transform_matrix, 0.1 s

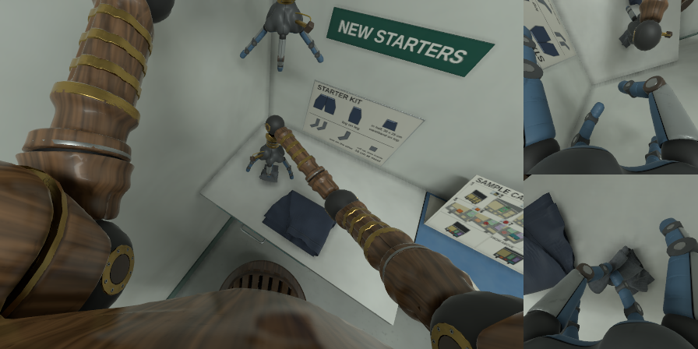R 637 65 887, -25 1 -97, 97 -2 -25, 1, tips 0 -10 180, 116 0 177, 0 10 179, -116 0 177. L 859 72 1339, 0 0 -100, -100 -7 0, 46, tips 0 32 179, 146 0 157, 0 -33 179, -146 0 158. Base. Head 10 58. Camera 108 13 1734, 52 9 -85, 18 -98 0
right matrix: 0.017 0.969 -0.245 0.637 1.000 -0.015 0.008 0.065 0.004 -0.245 -0.969 0.887; gripper: 0.001; thumb: 0.000 -0.010 0.180; index: 0.116 0.000 0.177; middle: 0.000 0.010 0.179; ring: -0.116 0.000 0.177
left matrix: 0.068 -0.998 -0.002 0.859 -0.998 -0.068 -0.001 0.072 0.001 0.002 -1.000 1.339; gripper: 0.046; thumb: 0.000 0.032 0.179; index: 0.146 0.000 0.157; middle: 0.000 -0.033 0.179; ring: -0.146 0.000 0.158
base: 0.000 0.000 0.000
head: 0.176 1.014

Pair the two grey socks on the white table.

right matrix: -0.009 0.962 -0.273 0.653 1.000 0.011 0.004 0.065 0.007 -0.273 -0.962 0.887; gripper: 0.000; thumb: 0.000 0.022 0.156; index: 0.115 0.000 0.177; middle: 0.000 -0.032 0.144; ring: -0.115 0.000 0.177
left matrix: 0.068 -0.998 -0.002 0.859 -0.998 -0.068 -0.002 0.072 0.002 0.002 -1.000 1.339; index: 0.146 0.000 0.158; ring: -0.146 0.000 0.157
head: 0.173 1.014
